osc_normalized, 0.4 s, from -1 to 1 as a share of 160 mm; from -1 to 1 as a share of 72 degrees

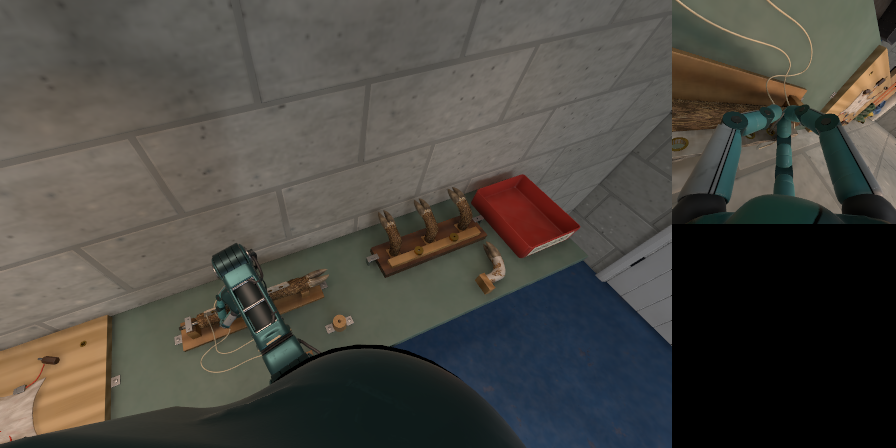R 271 365 98, -37 46 -81, -51 62 59, 4, tips 0 -12 153, 8 5 153, -9 5 154. Base. Head 17 54. Camera 100 22 860, 56 17 -81, 30 -96 0

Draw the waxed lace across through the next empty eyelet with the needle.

[0.000, 0.000, 0.000, 0.000, 0.000, 0.000, 1.00, 0.000, 0.000, 0.000, 0.000, 0.000, 0.000, -0.009, 0.008, 0.001, 0.000, 0.000, 0.000, 0.000, 0.000]
